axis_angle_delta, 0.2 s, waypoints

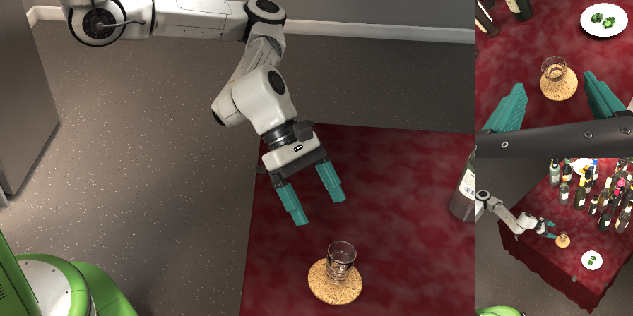R 441 -555 152, -3 -75 -66, -100 3 0, 78. Camera -22 -909 805, 45 57 -69, 78 -62 0

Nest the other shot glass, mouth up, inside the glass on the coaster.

position: 0.1 1.4 1.2; rotation: 1.00 0.01 -0.01 0.2
